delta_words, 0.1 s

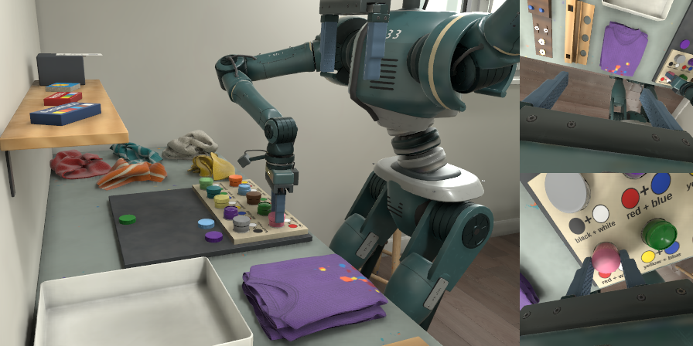R 53 433 1065, -1 100 0, -16 0 99, 40. L 129 51 694, 0 100 0, -36 0 93, 110. Base. Camera 1213, 1 30 96, 100 -2 0

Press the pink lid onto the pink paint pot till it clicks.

R down 12 away 1 tipaway 0 close 12 L left 1 down 1 near 1 tipaway 0 B500500500
